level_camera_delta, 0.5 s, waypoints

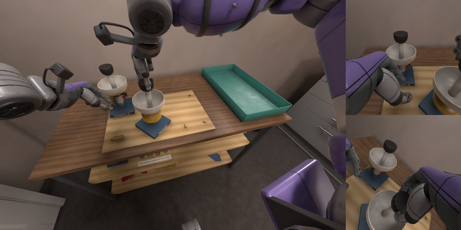R -93 207 342, 0 100 0, -40 0 92, 42, tips 13 18 124, 24 74 125, 6 75 125, -10 43 56. L -222 265 300, 46 85 26, 49 1 -87, 16, tips 15 -25 124, 15 -69 126, 7 -44 74, -10 -40 66. Base. Head -24 47. Camera 447, 0 73 68, 100 0 0

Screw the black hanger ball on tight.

R500501499500533500485t507532491i497483496m500484495r500500501 L500500500500500500501t500500500i500500500m500500499r500500500
